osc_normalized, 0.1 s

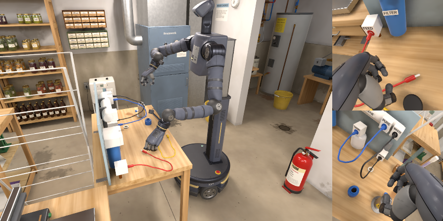R 469 5 271, -3 14 -99, 97 23 0, 8, tips 18 30 106, 18 64 108, 6 43 74, -10 41 66, -21 40 60. L 515 463 65, 10 -31 -95, -71 -69 14, 9, tips 18 -30 106, 18 -64 108, 6 -43 74, -10 -40 66, -21 -39 59. Base. Camera 595 1389 766, -16 -88 -45, -98 19 -1

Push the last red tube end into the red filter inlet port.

[0.000, 0.000, 0.000, 0.000, 0.000, 0.000, 0.83, 0.000, 0.000, 0.000, 0.000, 0.000, 0.000, 0.000, 0.000, 0.000, 0.000, 0.000, 0.000, 0.000, 0.000, 0.000, 0.000, 0.000, 0.000, 0.000, 0.000, 0.000, 0.82, 0.000, 0.000, 0.000, 0.000, 0.000, 0.000, 0.000, 0.000, 0.000, 0.000, 0.000, 0.000, 0.000, 0.000, 0.000, 0.000, 0.000, 0.000]
